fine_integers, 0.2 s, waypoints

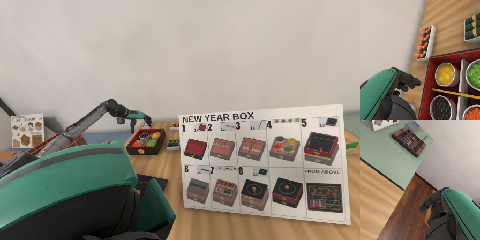R 450 -96 315, -1 -2 -100, 72 -70 1, 41, tips 15 8 124, 15 85 126, 6 44 74, -10 40 66, -21 39 60. L 238 728 96, 1 27 -96, -100 0 -1, 93, tips 15 9 124, 21 -98 127, 4 -101 125, -12 -101 122, -27 -94 107. Base. Head 56 23. Camera 140 77 439, 43 77 -48, 82 -55 -16
44965,-9593,31528,28836,12151,-167,4086,1525,847,12447,1516,8491,12561,637,4374,7374,-996,4002,6590,-2135,3928,5962,23776,72775,9596,-20692,20706,2750,9303,1473,875,12387,2050,-9767,12665,400,-10090,12548,-1224,-10127,12153,-2723,-9402,10736,0,0,0,9834,3984

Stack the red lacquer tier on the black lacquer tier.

44998,-9610,31512,28839,12153,-170,4033,1522,855,12448,1520,8539,12558,639,4375,7385,-998,4005,6604,-2079,3928,5909,26595,70254,9602,-19986,21529,2041,7352,1471,-494,12433,2103,-9198,12504,400,-9015,12550,-1226,-8933,12155,-2737,-8781,10922,0,-1,0,9831,3984
